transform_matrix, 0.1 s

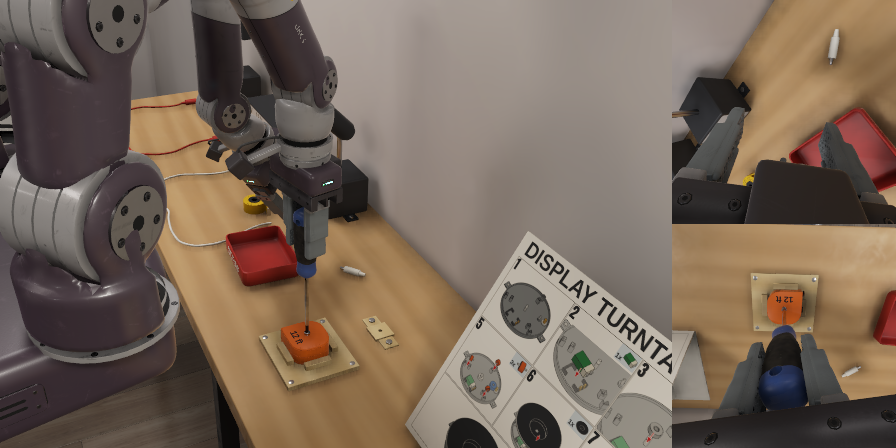R 378 -31 1057, -1 -1 -100, -2 100 -1, 33. L 508 181 988, 57 -2 -82, -78 -34 -53, 73. Base. Camera -80 -723 1589, 51 69 -52, 81 -58 1
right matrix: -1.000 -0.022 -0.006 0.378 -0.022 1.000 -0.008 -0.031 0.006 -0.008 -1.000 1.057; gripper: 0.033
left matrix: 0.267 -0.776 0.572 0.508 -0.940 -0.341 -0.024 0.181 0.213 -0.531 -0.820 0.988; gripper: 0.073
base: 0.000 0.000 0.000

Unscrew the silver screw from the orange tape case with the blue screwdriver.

right matrix: -0.850 -0.526 -0.002 0.379 -0.526 0.850 -0.011 -0.030 0.007 -0.008 -1.000 1.054; gripper: 0.001
